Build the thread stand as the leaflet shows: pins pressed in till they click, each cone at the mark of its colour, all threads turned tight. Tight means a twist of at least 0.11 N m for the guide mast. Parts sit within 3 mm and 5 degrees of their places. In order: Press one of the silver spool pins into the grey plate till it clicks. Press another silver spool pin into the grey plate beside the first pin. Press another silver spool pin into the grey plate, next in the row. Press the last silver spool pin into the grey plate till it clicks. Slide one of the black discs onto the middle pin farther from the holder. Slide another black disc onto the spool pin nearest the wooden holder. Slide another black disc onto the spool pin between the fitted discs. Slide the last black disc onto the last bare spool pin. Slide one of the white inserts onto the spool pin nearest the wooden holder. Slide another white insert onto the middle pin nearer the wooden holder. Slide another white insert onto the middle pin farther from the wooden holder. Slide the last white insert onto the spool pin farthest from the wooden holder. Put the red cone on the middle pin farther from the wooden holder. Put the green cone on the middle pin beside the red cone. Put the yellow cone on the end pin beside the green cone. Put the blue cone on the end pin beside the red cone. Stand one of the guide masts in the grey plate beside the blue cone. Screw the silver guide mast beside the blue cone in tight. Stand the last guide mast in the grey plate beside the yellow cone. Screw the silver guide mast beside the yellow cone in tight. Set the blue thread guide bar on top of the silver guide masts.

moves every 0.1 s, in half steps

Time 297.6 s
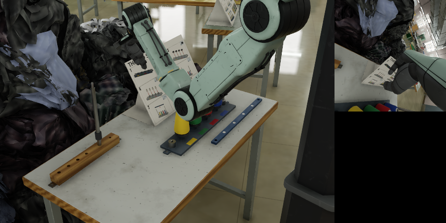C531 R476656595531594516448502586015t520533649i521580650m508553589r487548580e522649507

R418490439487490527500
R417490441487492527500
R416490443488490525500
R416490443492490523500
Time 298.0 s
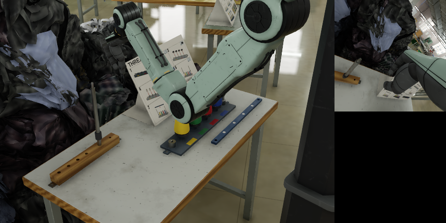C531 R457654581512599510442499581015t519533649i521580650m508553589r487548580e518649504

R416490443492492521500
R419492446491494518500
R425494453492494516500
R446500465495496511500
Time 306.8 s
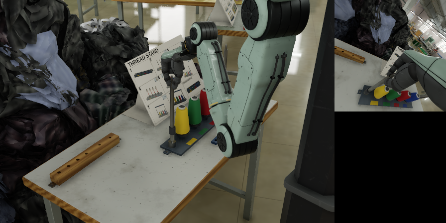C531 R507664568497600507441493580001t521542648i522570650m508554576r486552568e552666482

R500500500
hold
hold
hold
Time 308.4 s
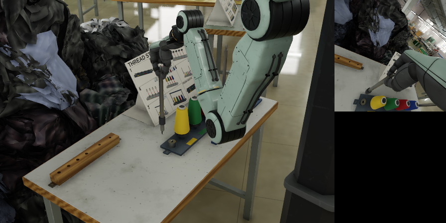C531 R497657576497600506441494580002t521542648i522570650m508554576r486552568e545661494

R473496520
R482498514t503514496
R491500505
R497498501
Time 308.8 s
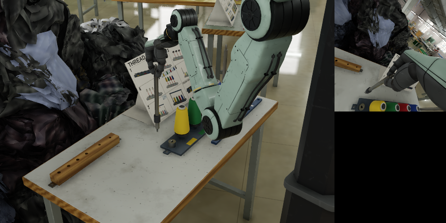C531 R493657578497600506441494580002t521541649i523570650m508554576r486552568e542660497

hold
hold
R506502496
R515504492
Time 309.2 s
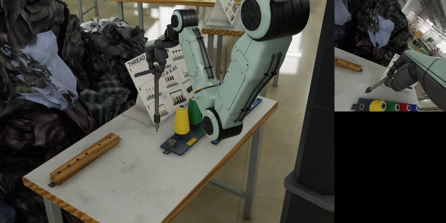C531 R494657578497600506441493580002t521541649i523570650m508554576r486552568e543660496

R524506487
R529506485
R532508484
R533510482500500500500
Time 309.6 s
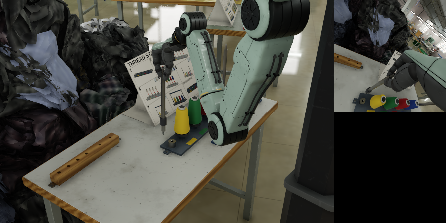C531 R501659575497600506441493580002t521541649i523570650m508554576r486552568e546662492

R531510481
R530508483
R524506487
R518504491
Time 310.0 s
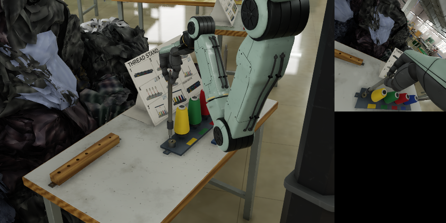C531 R506660571497600507441493580002t521541649i523570650m508554576r486552568e550664488

R509502495
hold
hold
R500500496
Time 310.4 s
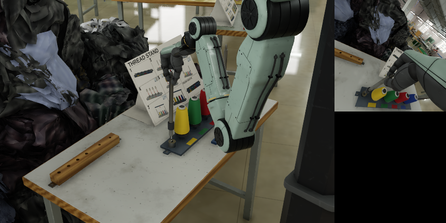C531 R507661571497600506441493580002t521541649i523570650m508554576r486552568e550665487

R502500492
R502502492
R502502492
R502502490
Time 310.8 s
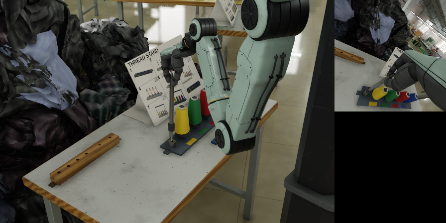C531 R507661569497600506441493580002t521541649i523570650m508554576r486552568e551665485

R502502490
R502502492
R502500492
hold
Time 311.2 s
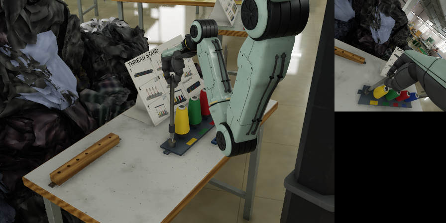C531 R508662567497600507441493580002t521541649i523570650m508554576r486552568e551666483

Rt501514495
R500500500
hold
R500500500
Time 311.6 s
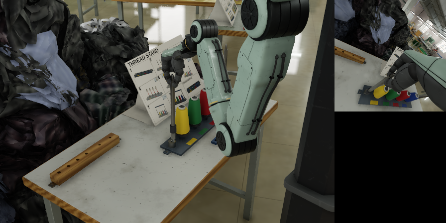C531 R508662567497600506441493580002t520541648i523570650m508554576r486552568e551666483

R500504500
R500508500
R501510498
R501510498
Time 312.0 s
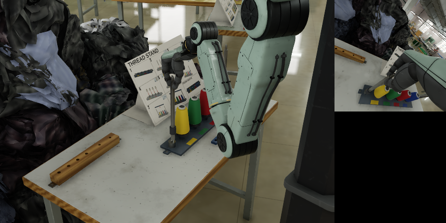C531 R508664567497600506441493580002t520541648i523570650m508554576r486552568e552666482

R501508503
R500498500
hold
hold
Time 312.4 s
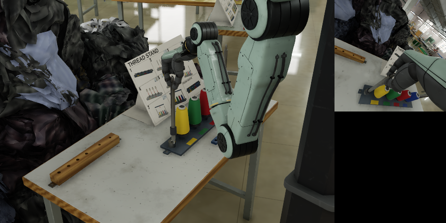C531 R508664567497600506441493580002t520541648i523570650m508554576r486552568e552666482

R500500500
hold
hold
R500498500
R500490500
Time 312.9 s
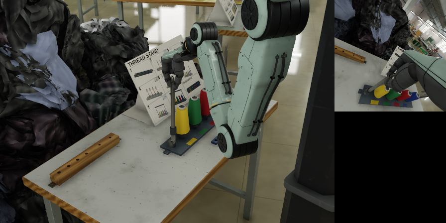C531 R508664567497600506441493580002t520541648i523570650m508554576r486552568e552666482

R500482500
R497476501
R494476504
R483478512
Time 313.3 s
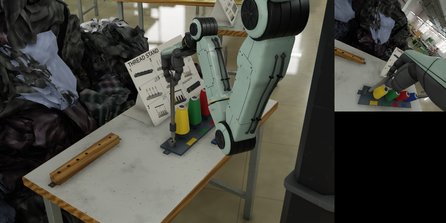C531 R507659568497600507441493580002t520541648i523570650m508554576r486552568e551665485

R471482519
R464488525
R461492526
R463494527
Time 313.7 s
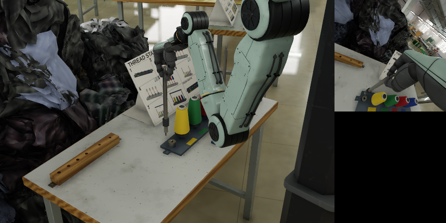C531 R500657573497600506441493580002t520541648i523570650m508554576r486552568e546662492

R465494523t503514496i502484494
R474494518
R481496513
R490498506
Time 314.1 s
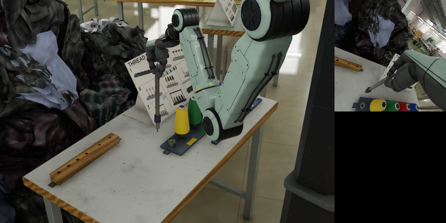C531 R494656577497600506441493580002t521540648i523569650m508554576r486552568e543660496

hold
hold
hold
R503500499
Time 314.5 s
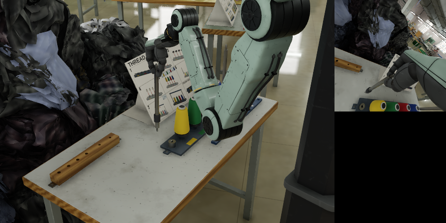C531 R493656577497600506441493580002t521540648i523569650m508554576r486552568e543660496

R506502496
R514504493
R520504490
R524506487
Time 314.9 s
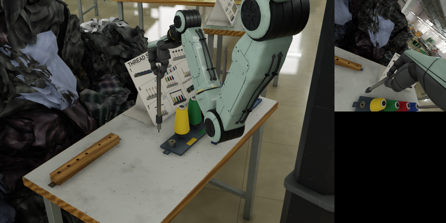C531 R496657576497600506441493580002t521540648i523569650m508554576r486552568e544661494

R527508486
R531510486
R531510486
R528508487
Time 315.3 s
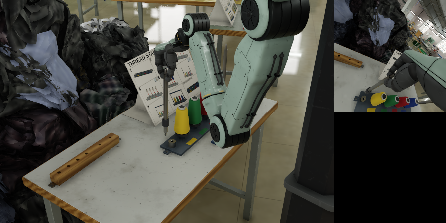C531 R503659573497600507441493580002t521540648i523569650m508554576r486552568e548663490

R524506487
R519504489
R515504492
hold
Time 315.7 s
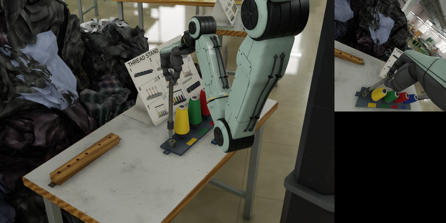C531 R507660571497600507441493580002t521540648i523569650m508554576r486552568e550665487

R503500499
R503500499
hold
hold
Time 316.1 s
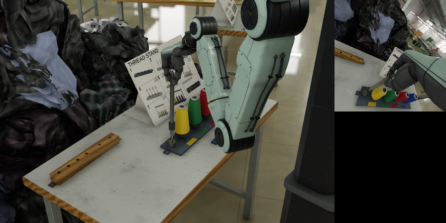C531 R508660570497600506441493580002t521540648i523569650m508554576r486552568e551665486

hold
R499500502
R499502502
R500502500
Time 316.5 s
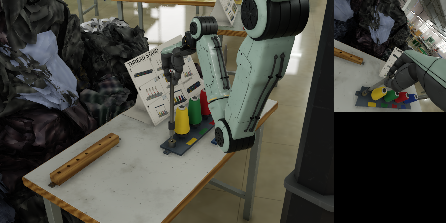C531 R508661571497600506441493580002t521540648i523569650m508554576r486552568e551665487

R502504501
hold
R502502501
R502502501
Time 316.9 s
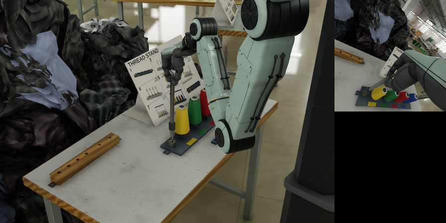C531 R508661571497600506441493580002t521540648i523569650m508554576r486552568e551665486

R500504500
R500502500
hold
hold
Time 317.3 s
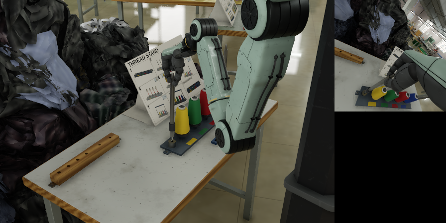C531 R508662571497600506441493580002t521540648i523569650m508554576r486552568e551665486

R500500500
R500504500
R499508497
R499510497
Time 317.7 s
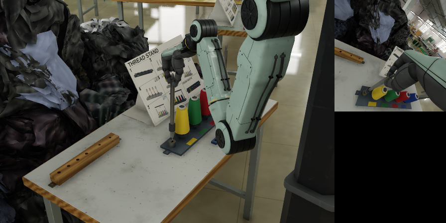C531 R508663571497600506441493580002t521540648i523569650m508554576r486552568e551665485

R500510500
R497508501
R497508501
R496508500
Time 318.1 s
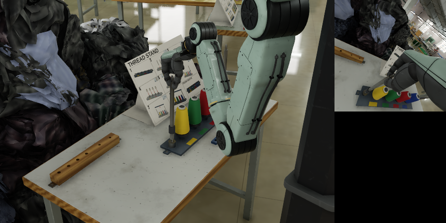C531 R508665571497600506441493580002t521540648i523569650m508554576r486552568e551666484

R496508500
R497508501
R500506500
hold
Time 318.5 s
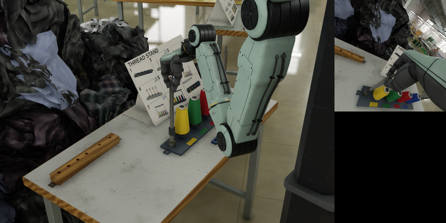C531 R507667571497600506441493580003t521540649i523569650m508554576r486552568e552666483

R499500502
hold
hold
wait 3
R500500500495500497500
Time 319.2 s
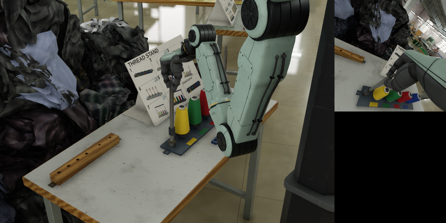C531 R507667571497600506441493580003t521540649i523569650m508554576r486552568e552666483

R500500500489500495500
hold
R500498500496500498500
hold
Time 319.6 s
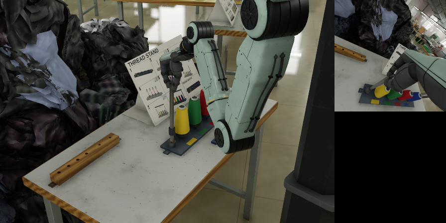C531 R507667571499600501441499581003t521540649i523569650m508554576r486552568e550665486

hold
Rt501512497i501488496m500500501r500500501
Rt500500499i500500499m500500502r500499502
Rt500495500i501505500m500500503r500499503
Rt497496500i504504500m500500503
Rt491500500i508500500m500500503r500500502
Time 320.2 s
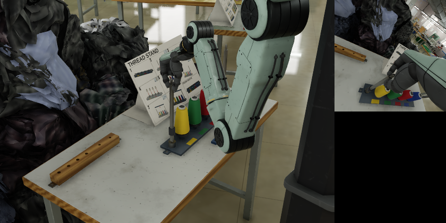C531 R507667571500600501441499580008t520536649i524573650m508554579r487551570e550665486

Rt488505500i511496500r500500502
Rt489507500i510493500m500500502
Rt496508500i504493500r500500502
Rt504510499i497490498m500500502
